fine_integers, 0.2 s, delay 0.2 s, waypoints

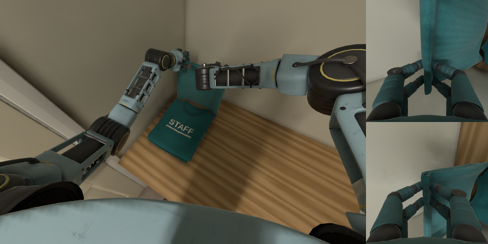R 666 -81 1144, 78 -32 -54, -50 21 -84, 2, tips 19 -10 129, 19 8 129, -19 10 129, -19 -10 129. L 738 93 1145, 78 -32 -54, -49 21 -84, 2, tips 18 9 129, 19 -9 129, -19 -9 129, -19 10 129. Base. Head 8 58. Camera 124 10 1584, 52 7 -85, 14 -99 0
66551,-8112,114403,-13118,19699,-10762,243,1877,-1035,12866,1857,828,12870,-1857,972,12908,-1857,-996,12913,73802,9252,114465,-13063,19714,-10738,222,1801,948,12852,1857,-893,12921,-1857,-872,12895,-1857,990,12903,0,0,0,1399,10122

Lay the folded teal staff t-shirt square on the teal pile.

65025,-7317,113803,-13202,19765,-10721,0,1831,751,11959,1857,-1840,11196,-1857,-1808,11151,-1857,1780,11195,72276,10047,113865,-13136,19808,-10636,0,1846,-725,11920,1857,1890,11187,-1857,1874,11182,-1857,-1808,11135,44,25,5,1424,10122
